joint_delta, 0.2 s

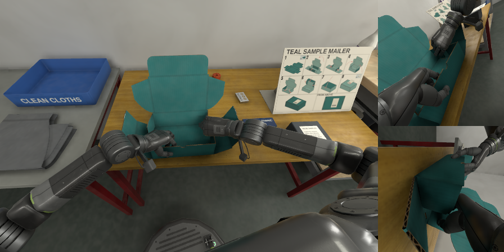R joints 25 65 -48 116 33 -19 -39, 482 -239 44, 81 -11 -58, 14 99 0, 0, tips 11 40 124, 24 52 126, 4 51 124, -10 43 56, -22 42 51. L joints 46 28 -64 110 47 -55 13, 404 -45 37, 1 -20 -98, -54 83 -18, 0, tips 33 -49 118, 25 -57 121, 5 -41 111, -12 -105 122, -28 -103 103. Torso joints 269. Base. Head -17 48. Camera 93 -24 573, 60 -20 -78, -30 -95 2

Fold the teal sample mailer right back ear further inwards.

R501496490492504500495500t510536480i493477488m501485492r500500500l501500500 L496498496495493497504500t489478487i496514494m500503498r500500500l500500500 B500500500 E501500
